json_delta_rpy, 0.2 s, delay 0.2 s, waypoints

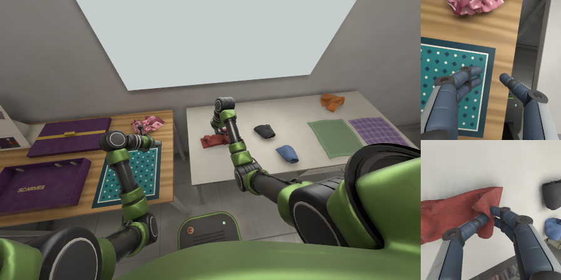R 596 -202 865, 0 -40 -92, 1 -92 40, 2, tips 0 -12 145, 12 6 147, -12 7 148. L 538 215 932, 39 1 -92, 1 -100 0, 30, tips 0 24 145, 12 -23 146, -12 -23 147. Base. Head -11 57. Camera 103 -13 1589, 53 -10 -84, -19 -98 0

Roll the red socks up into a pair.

{"right": {"position": {"x": -2.2, "y": 20.8, "z": -18.0}, "rotation": {"roll": -10.6, "pitch": -0.3, "yaw": 5.0}, "grip": 0.00, "thumb": {"thumb_x": 0.0, "thumb_y": 26.2, "thumb_z": -13.7}, "index": {"index_x": 0.0, "index_y": -21.1, "index_z": -10.9}, "middle": {"middle_x": 0.0, "middle_y": -22.6, "middle_z": -11.8}}, "left": {"position": {"x": -0.2, "y": 0.1, "z": 0.1}, "thumb": {"thumb_x": 0.0, "thumb_y": 0.1, "thumb_z": 0.0}, "index": {"index_x": 0.0, "index_y": 0.1, "index_z": 0.1}, "middle": {"middle_x": 0.0, "middle_y": -0.3, "middle_z": 0.1}}}
